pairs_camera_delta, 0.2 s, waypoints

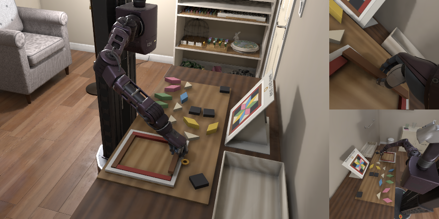R 50 172 1164, -3 84 54, 96 18 -22, 18, tips 12 23 105, 20 52 106, 5 54 105, -8 34 52, -18 33 47. Base. Camera 824, 3 -84 -54

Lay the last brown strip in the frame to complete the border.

position x=+0 y=+1 z=+2 rotation rx=+1.2 ry=+0.5 rz=+0.2 grip=-15 thumb thumb_x=+1 thumb_y=+6 thumb_z=-2 index index_x=-1 index_y=-4 index_z=-1 middle middle_x=+0 middle_y=-2 middle_z=-1 ring ring_x=+0 ring_y=+0 ring_z=+0 little little_x=+0 little_y=+0 little_z=+0 | base forward=+0 left=+0 turn_left=+0.0
